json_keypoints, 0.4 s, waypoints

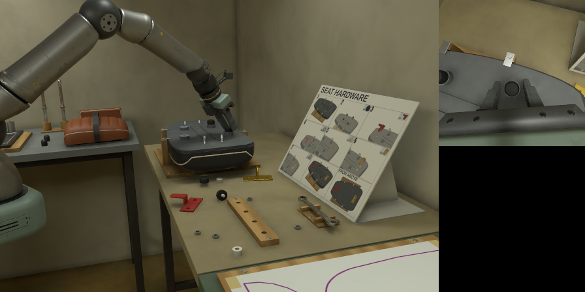R 765 -111 132, 51 -8 -86, -15 -99 1, 40. Base. Camera -273 -1050 418, 70 67 -25, 68 -73 -4
{"arm": {"points": [703.6, -100.5, 234.9, 769.4, -80.8, 132.0, 760.3, -140.2, 132.4]}, "base": [0.0, 0.0, 0.000]}

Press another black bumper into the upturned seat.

{"arm": {"points": [700.1, -100.7, 238.5, 766.5, -80.8, 136.1, 757.5, -140.0, 136.3]}, "base": [-0.2, 0.2, 0.000]}
